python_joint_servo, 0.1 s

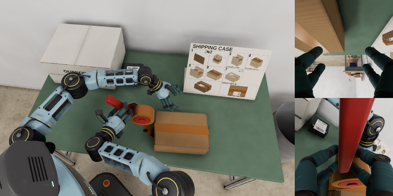R joints 121 11 -102 129 -141 80 -22, 426 99 293, 86 38 -33, 50 -58 64, 15, tips 19 -14 130, 19 17 131, -19 15 130, -19 -16 129. L joints 92 22 -93 63 -70 48 65, 666 4 181, 36 -60 -72, 86 52 0, 75, tips 19 46 131, 19 -46 131, -19 -45 131, -19 46 131. Torso joints 610. Base. Camera 228 -265 1062, 34 37 -86, 71 -70 -2
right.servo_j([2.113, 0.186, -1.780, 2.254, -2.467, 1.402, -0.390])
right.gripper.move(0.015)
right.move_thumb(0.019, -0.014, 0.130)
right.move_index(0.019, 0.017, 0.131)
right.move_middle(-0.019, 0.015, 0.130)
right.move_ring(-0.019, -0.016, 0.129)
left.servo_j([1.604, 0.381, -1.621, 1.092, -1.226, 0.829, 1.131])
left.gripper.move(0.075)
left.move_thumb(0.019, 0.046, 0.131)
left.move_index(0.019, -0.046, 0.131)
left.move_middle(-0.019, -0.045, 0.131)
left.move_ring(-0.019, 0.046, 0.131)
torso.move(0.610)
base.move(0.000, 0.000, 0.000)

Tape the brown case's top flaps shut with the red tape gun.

right.servo_j([2.116, 0.183, -1.780, 2.254, -2.466, 1.406, -0.394])
right.gripper.move(0.000)
right.move_thumb(0.018, 0.008, 0.120)
right.move_index(0.020, -0.024, 0.102)
right.move_middle(-0.018, -0.022, 0.104)
right.move_ring(-0.018, 0.022, 0.106)
left.servo_j([1.604, 0.381, -1.622, 1.093, -1.227, 0.828, 1.132])
left.move_index(0.019, -0.045, 0.131)
left.move_middle(-0.019, -0.045, 0.132)
left.move_ring(-0.019, 0.046, 0.132)
